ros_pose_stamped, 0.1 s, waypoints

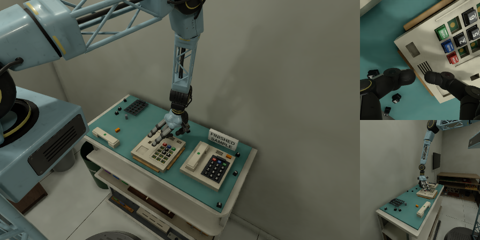R 633 -157 62, 2 10 -99, -73 68 6, 14, tips 0 -20 158, 30 124 157, 0 17 160, -30 124 157. Base. Camera -98 -452 896, 69 25 -68, 37 -93 3
pose: {position: {x: 0.6334, y: -0.1574, z: 0.0623}, orientation: {x: -0.396, y: 0.917, z: 0.044, w: 0.027}}
gripper: {position: 0.0139}
thumb: {thumb_x: 0.0000, thumb_y: -0.0197, thumb_z: 0.1582}
index: {index_x: 0.0303, index_y: 0.1244, index_z: 0.1571}
middle: {middle_x: 0.0000, middle_y: 0.0175, middle_z: 0.1603}
ring: {ring_x: -0.0303, ring_y: 0.1243, ring_z: 0.1571}
base: {forward: 0.0000, left: 0.0000, turn_left: 0.000}

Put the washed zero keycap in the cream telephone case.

pose: {position: {x: 0.7329, y: -0.1206, z: 0.0557}, orientation: {x: -0.023, y: 0.999, z: 0.027, w: 0.005}}
gripper: {position: 0.0140}
thumb: {thumb_x: 0.0000, thumb_y: -0.0196, thumb_z: 0.1583}
index: {index_x: 0.0303, index_y: 0.1230, index_z: 0.1585}
middle: {middle_x: 0.0000, middle_y: 0.0176, middle_z: 0.1602}
base: {forward: 0.0003, left: 0.0000, turn_left: 0.000}
